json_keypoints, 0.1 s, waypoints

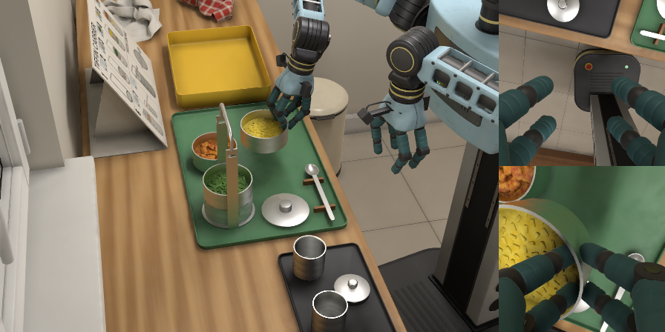R 422 -197 151, 25 0 -97, -97 -4 -25, 0, tips 18 -9 130, 19 5 130, -19 5 130, -19 -8 131. L 375 165 304, 0 0 -100, 0 -100 0, 43, tips 19 30 131, 19 -30 131, -19 -30 131, -19 30 131. Base. Camera 1036 994 1151, -31 -70 -65, -91 40 0
{"right": {"points": [392.2, -196.9, 267.5, 431.7, -197.0, 153.7, 412.4, -197.7, 148.8], "thumb": [18.2, -8.6, 130.2], "index": [18.6, 5.3, 130.3], "middle": [-18.6, 5.3, 130.0], "ring": [-18.6, -7.8, 130.8]}, "left": {"points": [375.2, 165.1, 424.2, 375.0, 133.8, 304.1, 375.0, 197.2, 304.3], "thumb": [18.6, 30.0, 131.1], "index": [18.6, -29.7, 131.2], "middle": [-18.6, -29.7, 131.2], "ring": [-18.6, 29.7, 131.1]}, "base": [0.0, 0.0, 0.000]}

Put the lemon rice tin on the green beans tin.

{"right": {"points": [409.4, -154.3, 274.7, 450.8, -155.4, 161.6, 431.5, -154.9, 156.3], "thumb": [19.2, 14.2, 117.3], "index": [18.6, -28.4, 106.4], "middle": [-18.6, -25.5, 107.2], "ring": [-18.6, 27.1, 104.8]}, "left": {"points": [374.8, 165.1, 424.7, 374.7, 133.7, 304.7, 374.6, 196.7, 304.7], "thumb": [18.6, 29.6, 131.4], "index": [18.6, -29.8, 131.5], "middle": [-18.6, -29.8, 131.5], "ring": [-18.6, 29.9, 131.5]}, "base": [-0.1, -0.1, 0.000]}
